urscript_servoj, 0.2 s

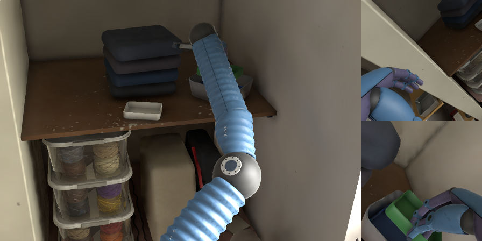R joints -28 130 44 60 86 -68 38, 776 -755 111, 25 -16 -95, 75 -60 30, 0, tips 16 32 144, 24 47 143, 6 46 142, -10 45 137. L joints 157 18 -92 80 -63 102 -116, 436 -49 267, 0 0 -100, -100 0 0, 116, tips 15 27 139, 23 -111 142, 6 -111 142, -10 -112 137. Torso joints 442. Camera -666 -277 718, 86 -22 -47, -24 -97 2
servoj([-0.4881, 2.2614, 0.7668, 1.0457, 1.4924, -1.1892, 0.6685]) # right
rq_move(255) # right
set_thumb([0.016, 0.032, 0.144]) # right
set_index([0.024, 0.047, 0.143]) # right
set_middle([0.006, 0.046, 0.142]) # right
set_ring([-0.010, 0.045, 0.137]) # right
servoj([2.7370, 0.3221, -1.6062, 1.3996, -1.1059, 1.7735, -2.0233]) # left
rq_move(0) # left
set_thumb([0.015, 0.027, 0.139]) # left
set_index([0.023, -0.111, 0.142]) # left
set_middle([0.006, -0.111, 0.142]) # left
set_ring([-0.010, -0.112, 0.137]) # left
set_torso([0.442])

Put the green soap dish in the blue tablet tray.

servoj([-0.5195, 2.2628, 0.7773, 1.0135, 1.5511, -1.2271, 0.6454]) # right
set_thumb([0.018, 0.051, 0.142]) # right
set_index([0.021, 0.037, 0.138]) # right
set_middle([0.006, 0.042, 0.139]) # right
set_ring([-0.011, 0.044, 0.137]) # right
